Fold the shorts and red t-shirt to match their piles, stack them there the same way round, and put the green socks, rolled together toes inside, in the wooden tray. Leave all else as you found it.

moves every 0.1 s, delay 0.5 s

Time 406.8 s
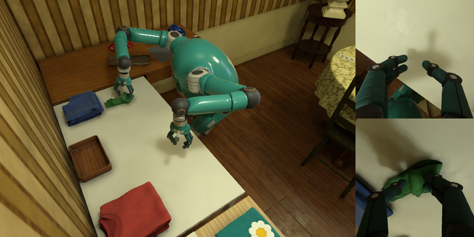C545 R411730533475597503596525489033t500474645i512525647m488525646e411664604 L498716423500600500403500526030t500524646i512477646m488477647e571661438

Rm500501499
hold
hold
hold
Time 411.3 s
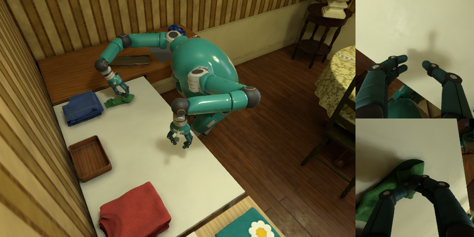C545 R414731533549587494587451490000t500499641i512500643m488503644e409681607 L498716423500600500403500526030t500524646i512477646m488477647e571660438

hold
hold
hold
R501500500t500492501i500507500m500505500
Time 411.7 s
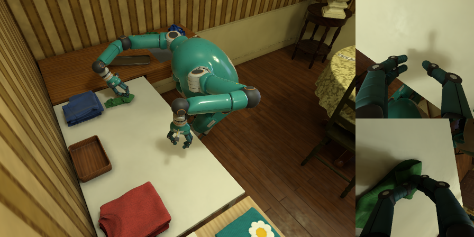C545 R415731533554584494583445490000t500498641i512500643m488510647e409682607 L498716423500600500403500526030t500524646i512477646m488477647e571660438

R502499500t500482501i500514500m500514500
R503499500501500502500t500475500i500518500m500518500
R503499499501500504500t500476499m500514500
R504499499501500507500t500482499
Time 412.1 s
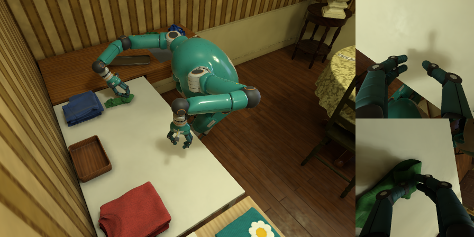C545 R415731533554584493583445490003t500490645i512509646m488510647e409682607 L498716423500600500403500526030t500524646i512477646m488477647e571660438

R505500500501500510500t500487499
R505501500501500513500t500492500
R506502500502500515500t500496501e501484504
R506502500502500517500t500499501e501483500
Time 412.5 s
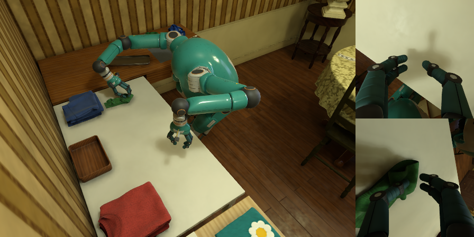C545 R416730533553585494584447490034t500473645i512524647m488524647e409681607 L498716423500600500403500526030t500524646i512477646m488477647e571660438

R506503500502500517500t500502502e502483499
R507503500502500517500t500504501e502486497 Le501499500
R507503499502500517500t500505501e502486494
R506506500502500517500t500505501
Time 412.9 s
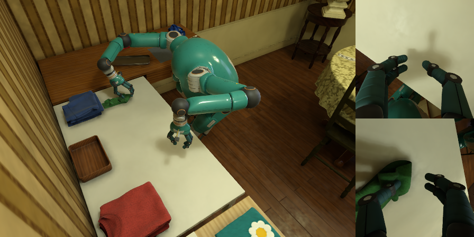C545 R418730532538593495592462489051t500461644i512529647m488529647e409676609 L498716423500600500403500526030t500524646i512477646m488477647e571660438

R504503499502499517500t500505501
R503505500502499517500t500505500
R503505500502500516500
R502504500502500515500t500503499
